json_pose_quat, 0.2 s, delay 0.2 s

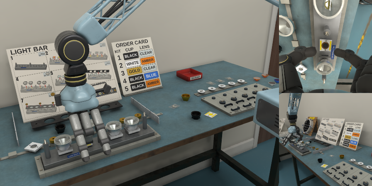R 453 610 866, 0 0 -100, -99 -15 0, 44, tips 0 -35 158, 30 125 157, 0 32 160, -30 125 156. Base. Camera -289 663 1308, 88 -28 -39, -32 -95 -4
{"arm": {"position": [0.453, 0.610, 0.866], "rotation": [0.000, 0.758, -0.653, -0.003], "gripper": 0.044, "thumb": [0.000, -0.035, 0.158], "index": [0.030, 0.125, 0.157], "middle": [0.000, 0.032, 0.160], "ring": [-0.030, 0.125, 0.156]}, "base": [0.000, 0.000, 0.000]}

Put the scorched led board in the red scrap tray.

{"arm": {"position": [0.452, 0.609, 0.844], "index": [0.030, 0.124, 0.156], "middle": [0.000, 0.032, 0.161], "ring": [-0.030, 0.124, 0.157]}}
